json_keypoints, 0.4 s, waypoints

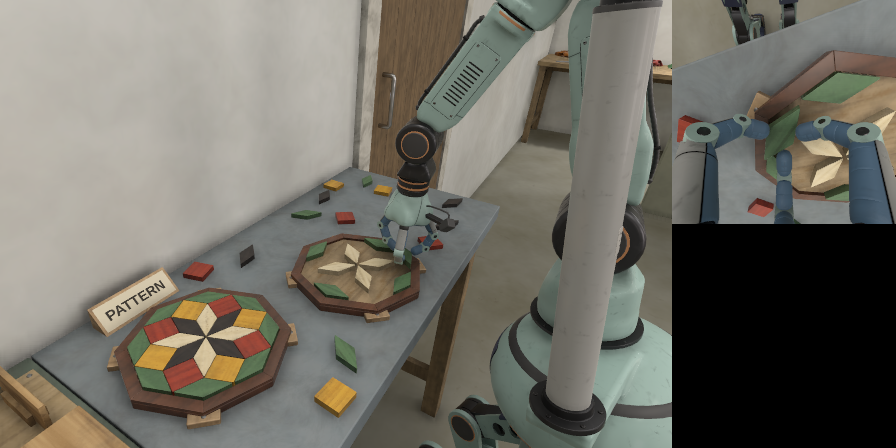R 267 74 39, 3 -1 -100, 54 84 1, 32, tips 0 -26 133, 20 11 132, -19 12 132. Base. Camera -164 699 525, 62 -61 -49, -69 -72 3
{"arm": {"points": [262.8, 76.0, 158.6, 252.7, 52.6, 38.5, 280.4, 96.2, 38.8], "thumb": [0.0, -26.1, 133.4], "index": [19.6, 11.3, 132.2], "middle": [-19.5, 11.7, 132.1]}, "base": [0.0, 0.0, 0.000]}

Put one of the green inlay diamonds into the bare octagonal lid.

{"arm": {"points": [265.8, 79.3, 155.9, 257.6, 59.7, 36.4, 277.1, 91.1, 35.6], "thumb": [0.0, -21.1, 130.4], "index": [18.6, 8.2, 131.2], "middle": [-18.5, 7.7, 131.1]}, "base": [0.0, 0.1, 0.000]}
